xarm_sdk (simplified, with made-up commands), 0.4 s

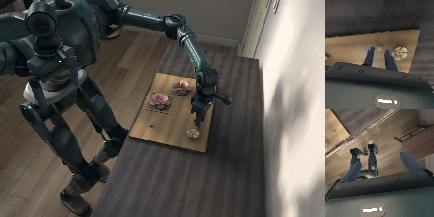R 293 -296 332, 0 0 -100, 0 -100 0, 110. L 588 91 54, 1 0 -100, -4 -100 0, 28. Base. Camera 814 -706 832, -33 67 -67, 87 49 5
right.set_servo_cartesian([293.1, -296.4, 331.9, -180.0, 0.0, -0.1])
right.set_gripper_position(850)
left.set_servo_cartesian([587.9, 91.3, 54.1, 179.9, -0.5, -2.4])
left.set_gripper_position(217)
base.move(0.0, 0.0, 0.0)

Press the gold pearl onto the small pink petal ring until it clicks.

right.set_servo_cartesian([293.0, -296.2, 332.0, -180.0, 0.0, -0.1])
left.set_servo_cartesian([588.8, 89.8, 34.7, 179.9, -0.5, -2.4])
base.move(-0.1, 0.0, 0.0)
